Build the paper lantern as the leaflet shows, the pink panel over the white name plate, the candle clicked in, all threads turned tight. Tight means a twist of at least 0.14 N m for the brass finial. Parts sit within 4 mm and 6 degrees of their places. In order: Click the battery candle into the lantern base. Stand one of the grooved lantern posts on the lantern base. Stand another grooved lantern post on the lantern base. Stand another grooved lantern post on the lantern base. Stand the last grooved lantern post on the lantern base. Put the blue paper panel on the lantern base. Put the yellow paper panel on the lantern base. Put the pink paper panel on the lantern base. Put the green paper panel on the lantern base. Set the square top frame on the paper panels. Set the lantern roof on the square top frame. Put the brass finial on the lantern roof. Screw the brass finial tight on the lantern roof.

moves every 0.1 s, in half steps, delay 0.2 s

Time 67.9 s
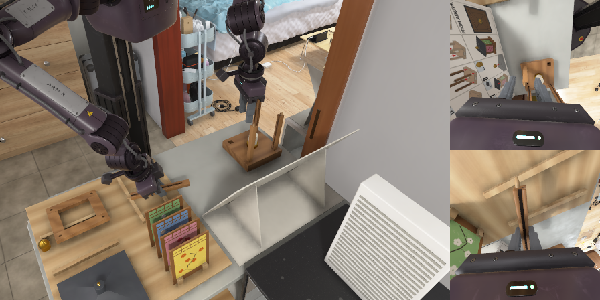C542 R465688412532590531473477594015e386577405 L521645450500600500472500596041e518556522

R535476559546554521500 L426466543500564500500e498456518
R535476558548552525500 L439484549500556500500e505472519
R535478558549550527500 L456502547501542502500e508486516
R534478556547550529500 L472512538501528502500e509498512
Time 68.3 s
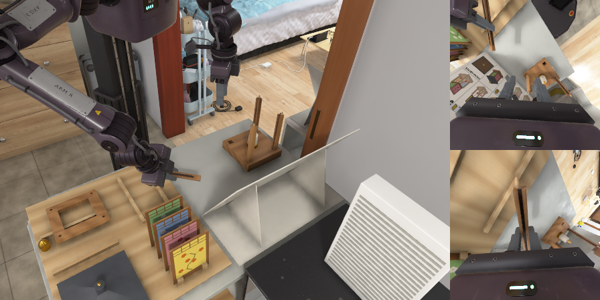C542 R472683424537581546518445581015e388579404 L503634454500600500524500597041e517544525

R531478554548548531500 L485514523500516500500
R534476556549546533500 L492512512
R532476556550542537500 L498508505
R532476556551540539500e526514496
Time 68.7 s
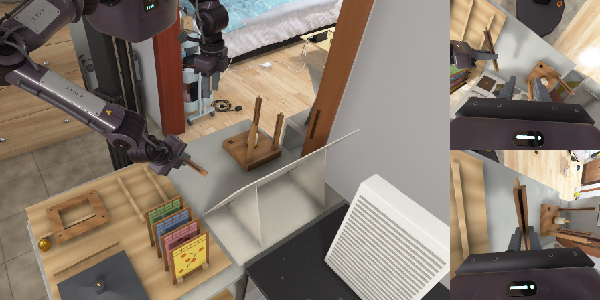C542 R480679436541569560557430543015e392582404 L496636461500600500546500589041e519542529

R532476556552538540500e527518498
R532474556552534540500
R529476555550532543500
R531478554549528546500
